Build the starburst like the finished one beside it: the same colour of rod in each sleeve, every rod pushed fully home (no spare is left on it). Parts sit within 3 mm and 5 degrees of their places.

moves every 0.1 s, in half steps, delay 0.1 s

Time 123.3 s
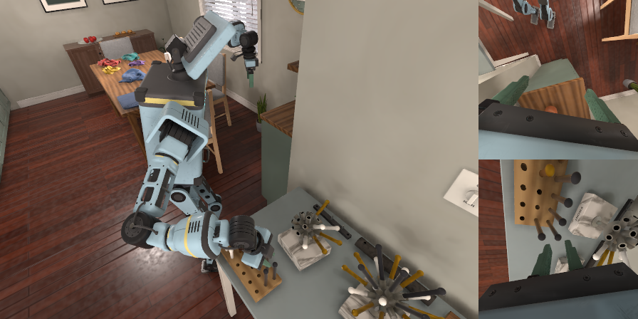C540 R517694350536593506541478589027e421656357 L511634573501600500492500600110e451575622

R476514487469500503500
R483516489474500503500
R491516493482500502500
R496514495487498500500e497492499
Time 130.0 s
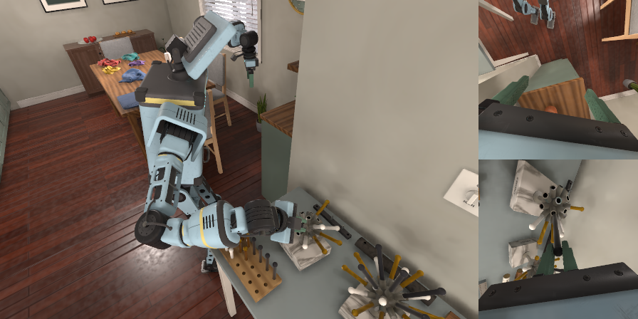C540 R545665363563570534519443580016e436650353 L511634573501600500492500600110e451575622

hold
hold
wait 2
R501504504
R502508506
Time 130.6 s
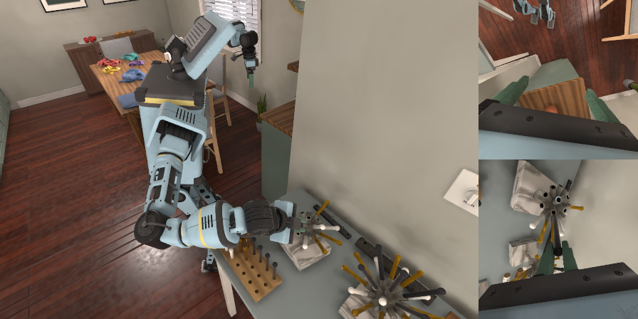C540 R545665363564569534519443580016e436650353 L511634573501600500492500600110e451575622

R504510505
R505512507
R502508506
R500506504
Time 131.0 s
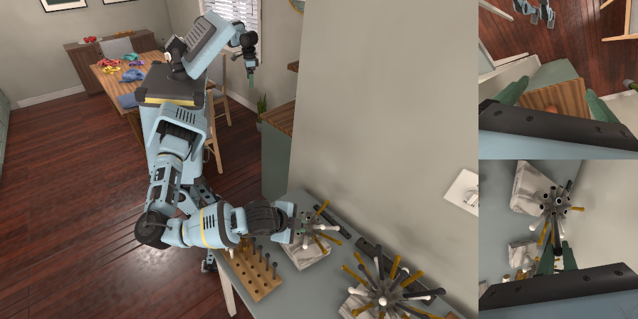C540 R545667364563570534519443580016e436650353 L511634573501600500492500600110e451575622

R499506503
R500504500
R503502497
R504500499
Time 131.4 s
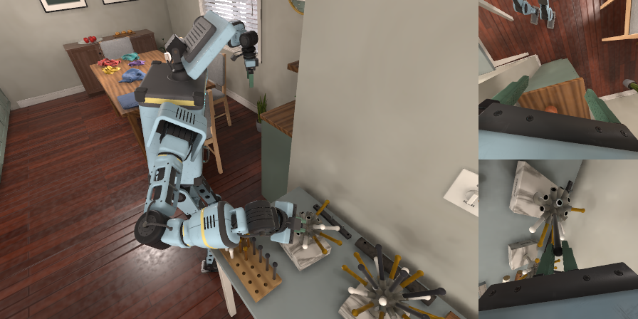C540 R545668365563569534519443580016e436650353 L511634573501600500492500600110e451575622

R503500501
R503498503
R501498504
R498500505
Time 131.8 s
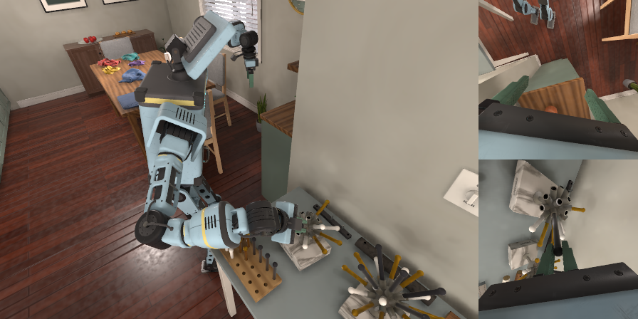C540 R546668365563570534519444580016e437650353 L511634573501600500492500600110e451575622

R497502503
R496504501
R499504498
R501504497
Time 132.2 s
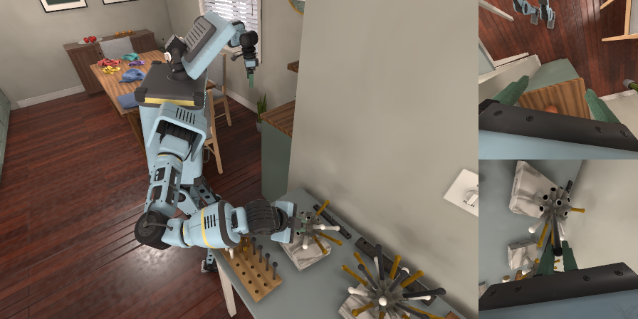C540 R546668365564570534519444580016e436651353 L511634573501600500492500600110e451575622

R504502499
R504502500
hold
R501500502
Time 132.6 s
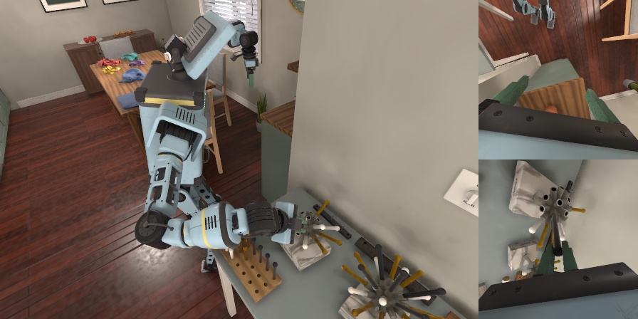C540 R546669365563570534519443580016e437650353 L511634573501600500492500600110e451575622

R500502504
R501504504
hold
hold
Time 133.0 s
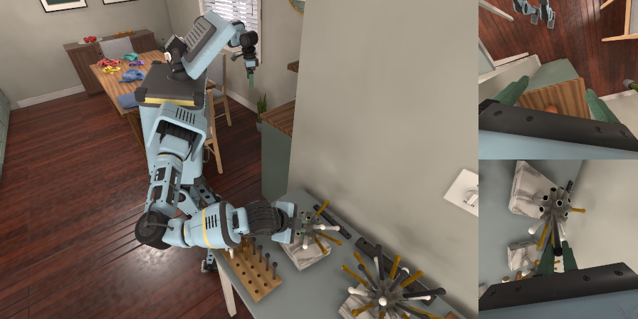C540 R546669366563570534519443580016e436650353 L511634573501600500492500600110e451575622

hold
R502508506
R505516509
R506516511
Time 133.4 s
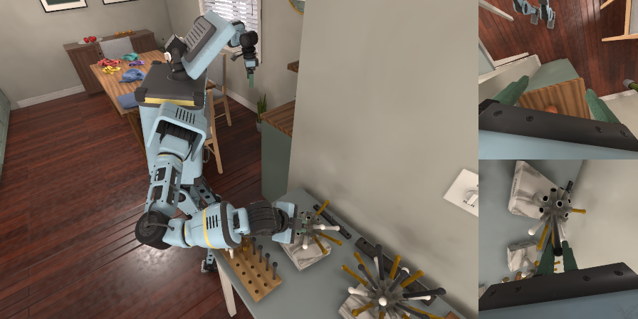C540 R547671367563570534519443580016e437651353 L511634573501600500492500600110e451575622

R505514509
R504510505
R501506504
hold
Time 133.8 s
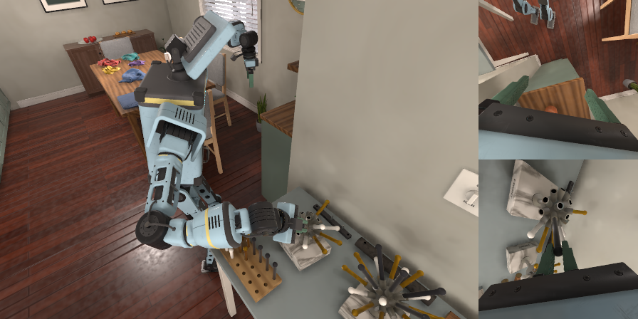C540 R547672368564569534519443580016e437651353 L511634573501600500492500600110e451575622

hold
R501508504500500500511
hold
hold
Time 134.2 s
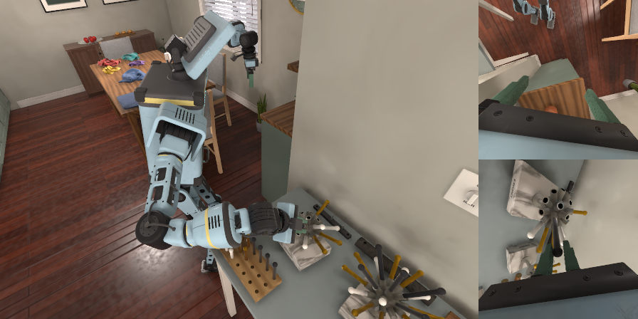C540 R547673368564569533519444580026e437651353 L511635573501600500492500600110e451575622

hold
R492490496
R479478489
R469470484500498500500
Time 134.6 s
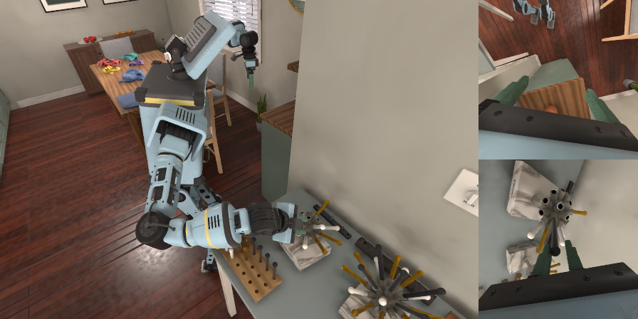C540 R547672368564569533519444580027e436651353 L511634573501600500492500600110e451575622

R463468480497496497500
R460482478491492493500
R458508479487486488500
R454530481485482482497
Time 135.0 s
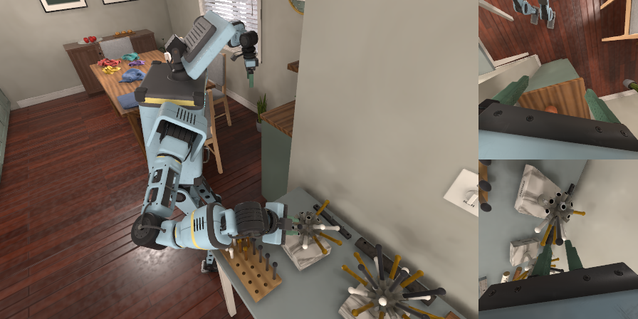C540 R538667363565568533513447584027e431655355 L511634573501600500492500600110e451575622

R448546481482480481500e447548535
R444554482482478479500e446546539
R441558485482476479500
R440562488484474480500
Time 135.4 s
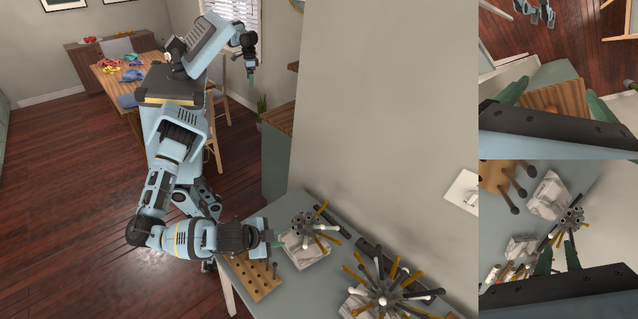C540 R527677359570562536491457590024e420666362 L511634573501600500492500600110e451575622

R439562490484472480500
R438564495484472480500
R440562499486472480500
R441562502488472479500
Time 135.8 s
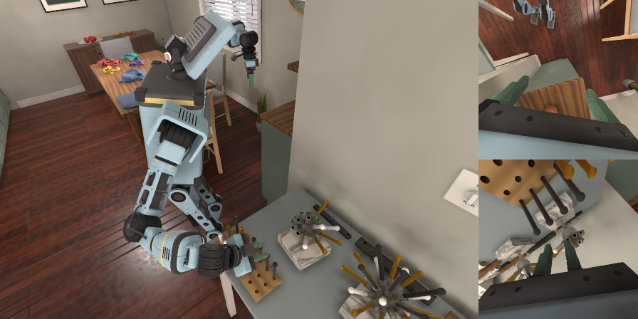C540 R512692357570555545464472589024e410677375 L511634573501600500492500600110e451575622

R444562505490472478500
R448560510490470478500
R452556514491470480500
R458554518493470481500
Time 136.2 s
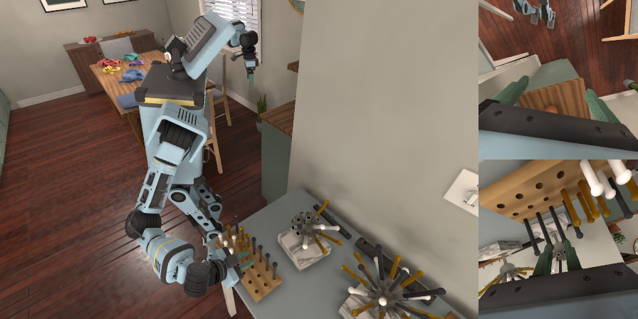C540 R500705359567547557442486580024e407682382 L511634573501600500492500600110e451575622

R461554523495470481500
R472546523497474480500
R485538523498478484500
R494526519498484488500
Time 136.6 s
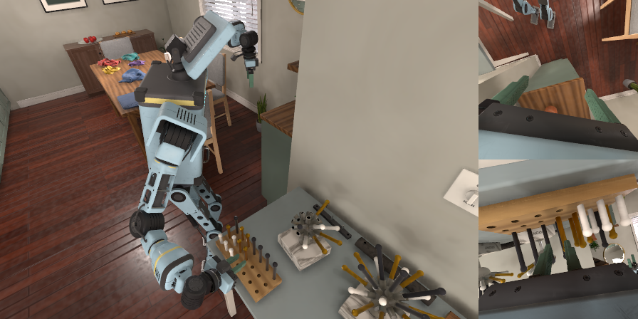C540 R494715363562540568427496569024e409685384 L511634573501600500492500600110e451575622

R501516515497490492500
R503508509499494496500
R501504504500498500500
hold
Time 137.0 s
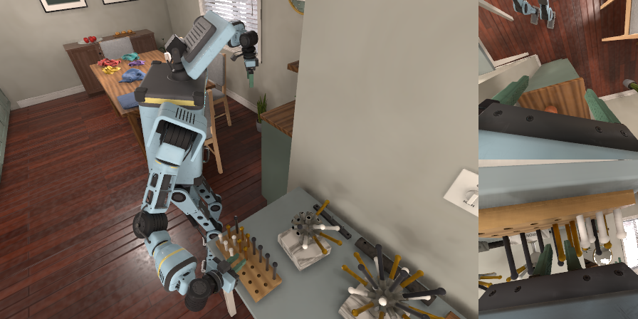C540 R494718366559537572422501563024e411686384 L511634573501600500492500600110e451575622

hold
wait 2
R509504512
R516508522
R520510527
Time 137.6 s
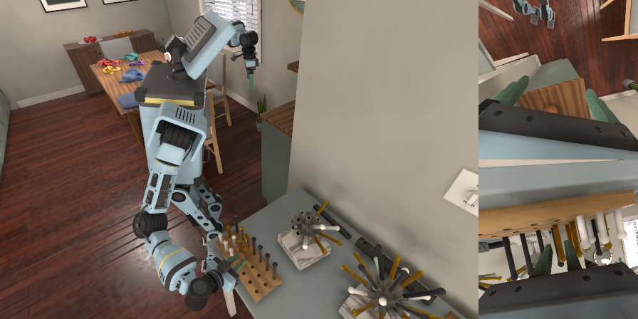C540 R494718367559538572423500563024e411687385 L511634573501600500492500600110e451575622

R522510524
R515510518
R509506512
R504502505
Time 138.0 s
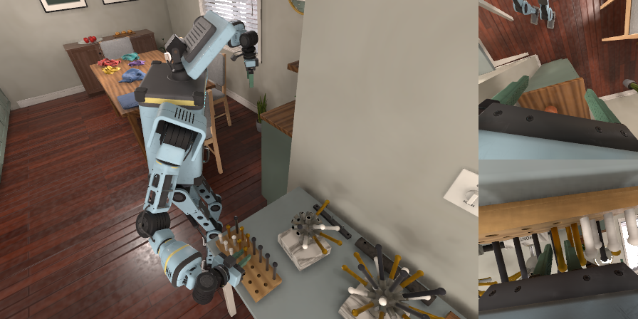C540 R498721372559538572423500563024e413689387 L511634573501600500492500600110e451575622

hold
hold
R500500500498500501476
hold
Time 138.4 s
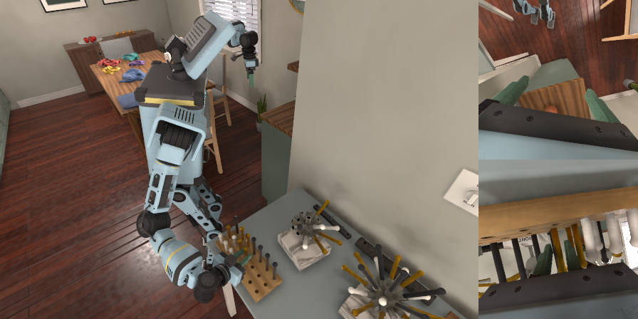C540 R499721372559538572423500563024e413689388 L511634573501600500492500600110e451575622

hold
hold
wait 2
R500482500
R500464500
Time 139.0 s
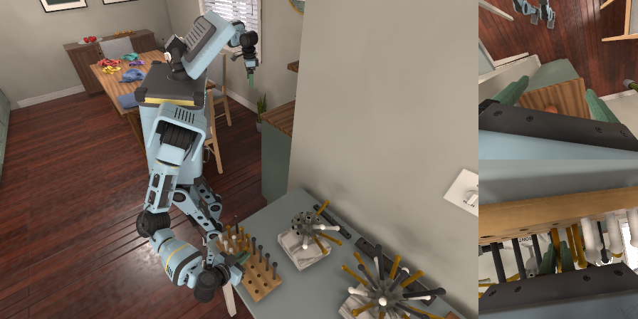C540 R499721373559538571423501563010e413689388 L511634573501600500492500600110e451575622

R500452500
R498446501501500497500
R498432501499502496500e480484492
R498418501495506493500e473484497
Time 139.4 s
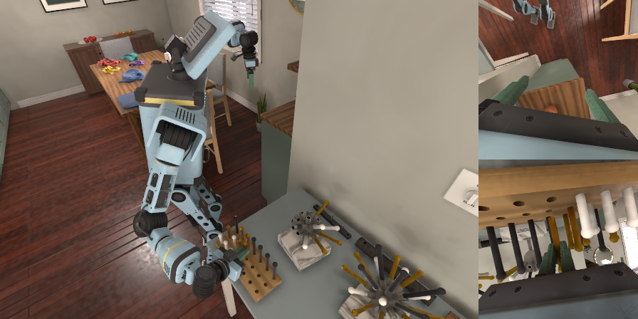C540 R499710373559538571423501564010e409686386 L511634573501600500492500600110e451575622

R502404506493510488500
R509398512492514484500
R520394518489520483500
R532400524487524483500
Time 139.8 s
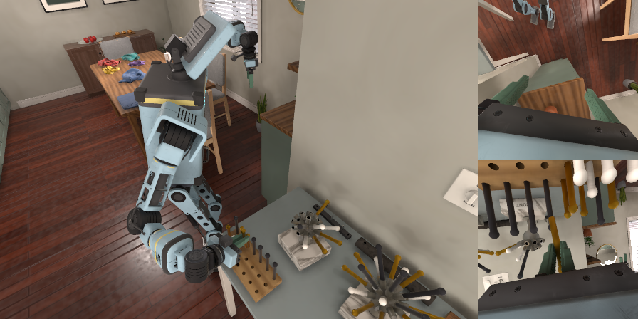C540 R500691374567537565428511568010e404685388 L511634573501600500492500600110e451575622

R548410531488526485500
R562424535490528491500
R575440536491528499500
R585452539491530503500
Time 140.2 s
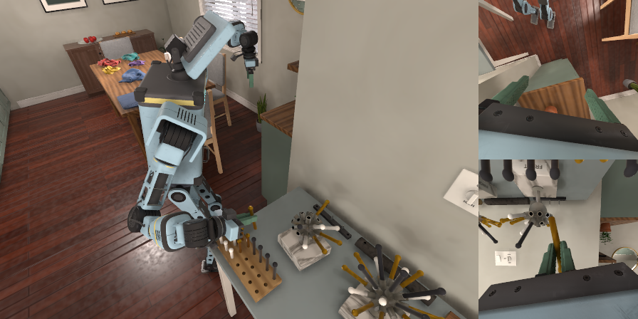C540 R510672381581535547444524580010e404686390 L511634573501600500492500600110e451575622

R591468539493528509500
R597482537495528515500e583484435
R600494534496526518500e611480436
R601504531496524523500
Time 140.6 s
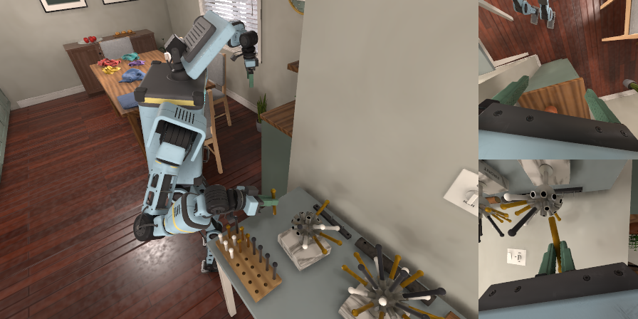C540 R529664389587542526461526588010e417683378 L511634573501600500492500600110e451575622

R597514526495524527500
R593520521496522529500
R585524516496518529500e625446469
R574526511496516529500e615456490
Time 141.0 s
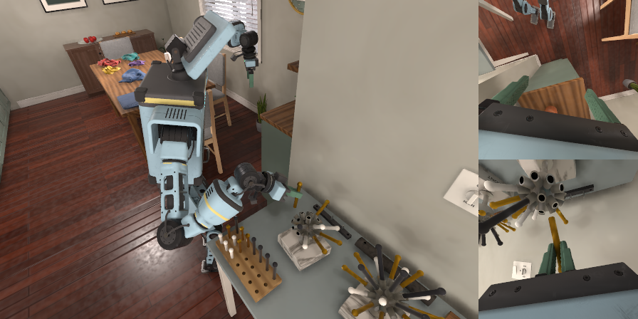C540 R553666396580560508473522594010e451672364 L511634573501600500492500600110e451575622

R569526507494516530500e610470509
R570528504494516530500e611492534
R570532504494514530500e608500550
R568536505495512532500
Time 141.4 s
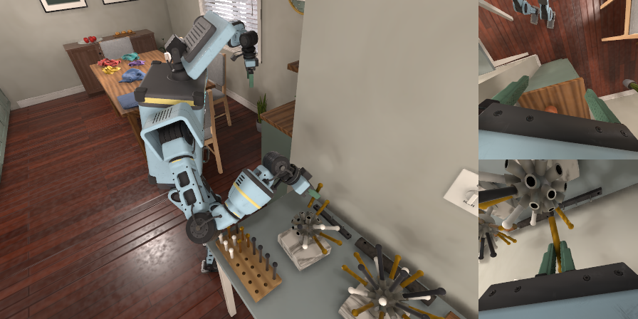C540 R566671397567574498480521596010e470668368 L511634573501600500492500600110e451575622

R565534504493512534500
R559534499493512534500
R554534497493512534500
R549538493492512535500
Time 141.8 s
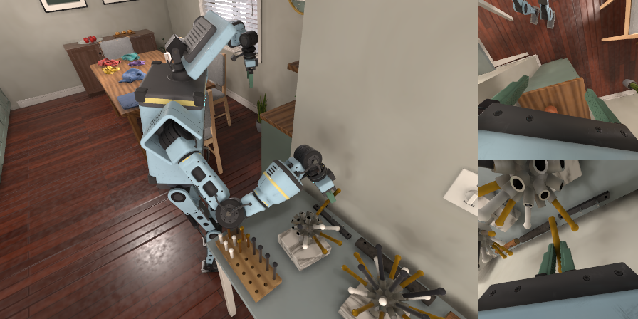C540 R582680397543590487485521597010e496663383 L511634573501600500492500600110e451575622

R541538489492510535500
R529538487493508532500
R516534486492508531500
R499530485493506528500
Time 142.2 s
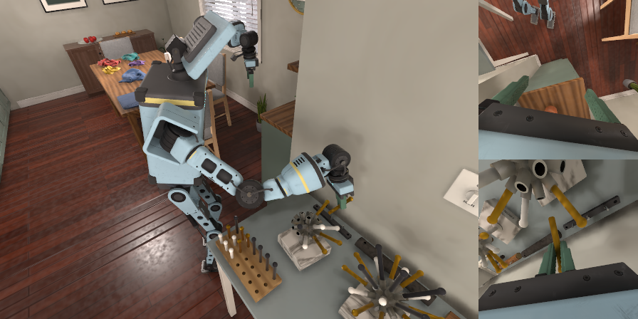C540 R590688395517596480486523596010e509655396 L511634573501600500492500600110e451575622

R487522488495504521500
R484516491497502514500
R487510494497502510500
R492504496
